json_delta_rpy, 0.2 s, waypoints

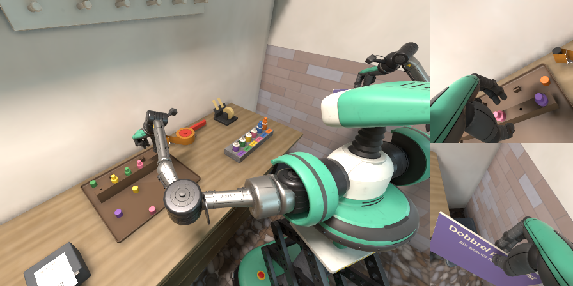R 395 -394 342, 0 0 -100, 94 -33 0, 0, tips 16 39 124, 25 52 126, 5 52 125, -10 43 56, -22 42 51. L 531 577 155, -1 0 -100, -80 -60 1, 42, tips 15 -18 124, 24 -75 126, 6 -75 126, -10 -40 66, -21 -39 59. Base. Camera -177 538 717, 72 -27 -63, -34 -94 2

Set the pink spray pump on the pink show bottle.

{"right": {"position": {"x": 0.1, "y": 0.0, "z": 0.1}, "thumb": {"thumb_x": 1.5, "thumb_y": 18.4, "thumb_z": -7.1}, "index": {"index_x": -2.7, "index_y": -8.8, "index_z": -3.2}, "middle": {"middle_x": 0.5, "middle_y": -8.1, "middle_z": -4.1}, "ring": {"ring_x": -0.3, "ring_y": -0.6, "ring_z": 0.3}, "little": {"little_x": 0.4, "little_y": 0.0, "little_z": 0.0}}, "left": {"position": {"x": -6.9, "y": 50.0, "z": -16.4}, "rotation": {"roll": 0.7, "pitch": 0.1, "yaw": 1.5}, "thumb": {"thumb_x": 0.2, "thumb_y": 0.4, "thumb_z": 0.7}, "index": {"index_x": 0.0, "index_y": -0.2, "index_z": 0.0}, "middle": {"middle_x": 0.3, "middle_y": 0.2, "middle_z": 0.2}, "ring": {"ring_x": -0.1, "ring_y": -0.1, "ring_z": -0.1}, "little": {"little_x": 0.5, "little_y": 0.2, "little_z": -0.8}}, "base": {"forward": 0.0, "left": -0.2, "turn_left": 0.0}}
